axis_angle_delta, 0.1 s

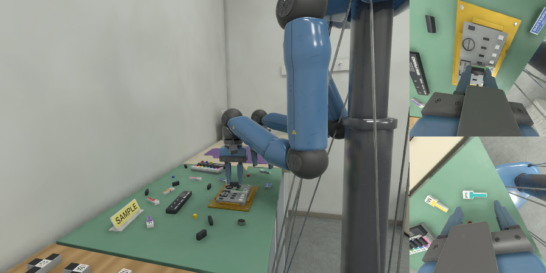R 231 -267 847, -4 -7 -100, -91 42 1, 73. L 298 33 867, 0 0 -100, -100 -5 0, 31. Base. Camera 95 885 1161, 34 -93 -15, -94 -33 -5

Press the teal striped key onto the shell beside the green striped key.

right position: -0.2 -1.5 -1.0; rotation: -0.08 0.02 -1.00 9.5
left position: -0.4 -0.8 -0.8; rotation: -0.09 -0.03 -1.00 2.4; gripper: 2.2
base: 0.0 0.0 0.0
